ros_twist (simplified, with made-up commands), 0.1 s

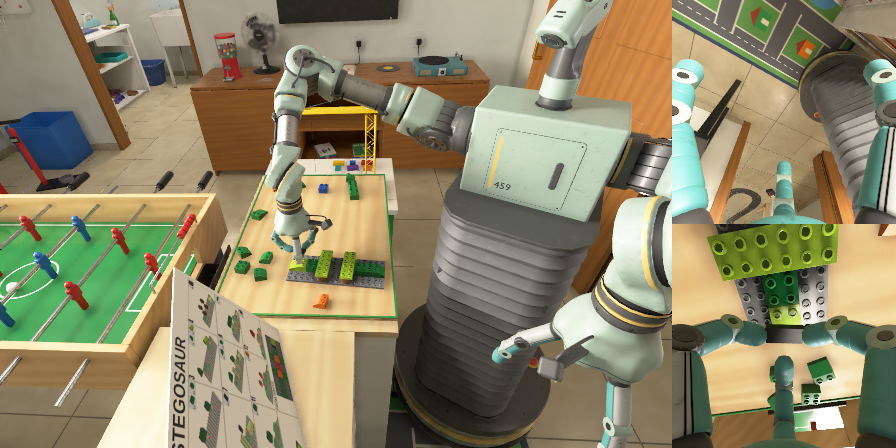R 355 -455 64, 0 0 -100, 97 -25 0, 30, tips 0 -25 133, 22 13 133, -16 9 129. L 530 137 261, 0 0 -100, 0 -100 0, 142, tips 0 82 147, 71 -41 147, -71 -41 147. Base. Camera 862 31 708, -64 -45 -62, -54 84 -5

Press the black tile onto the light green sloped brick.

right_twist: {linear: {x: 0.002, y: 0.002, z: -0.042}, angular: {x: -0.02, y: 0.00, z: 0.30}}
right_gripper: {position: 0.015}
right_thumb: {thumb_x: 0.000, thumb_y: 0.000, thumb_z: 0.000}
right_index: {index_x: 0.000, index_y: 0.000, index_z: 0.000}
right_middle: {middle_x: 0.000, middle_y: 0.000, middle_z: 0.000}
left_twist: {linear: {x: 0.000, y: 0.000, z: 0.000}, angular: {x: 0.00, y: 0.00, z: 0.00}}
left_gripper: {position: 0.142}
left_thumb: {thumb_x: 0.000, thumb_y: 0.000, thumb_z: 0.000}
left_index: {index_x: 0.000, index_y: 0.000, index_z: 0.000}
left_middle: {middle_x: 0.000, middle_y: 0.000, middle_z: 0.000}
cmd_vel: {linear: {x: 0.000, y: 0.000}, angular: {z: 0.00}}
